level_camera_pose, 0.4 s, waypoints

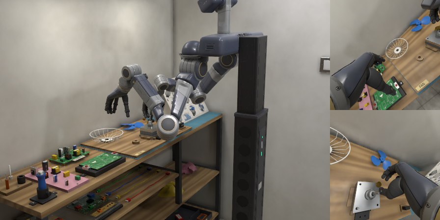R -100 536 1990, 0 100 1, -54 -1 84, 27, tips 14 26 124, 24 68 125, 6 68 125, -10 40 66, -21 39 59. L -221 435 1690, 0 100 0, 71 0 -70, 96, tips 15 9 124, 21 -102 125, 4 -102 125, -12 -103 122, -27 -100 105. Base. Camera 1476, 0 24 97, 100 2 0
R475634747500600501446499584027t500500500i500500500m500500500r500500500l500500500 L445609673500600500571500430096t500500500i500500500m500500500r500500500l500500500 B500500500

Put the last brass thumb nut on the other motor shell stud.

R467637785500600500459500591029t501499500i500501500m500501500l500500499 L445609673500600500571500430095i500499500l500498500
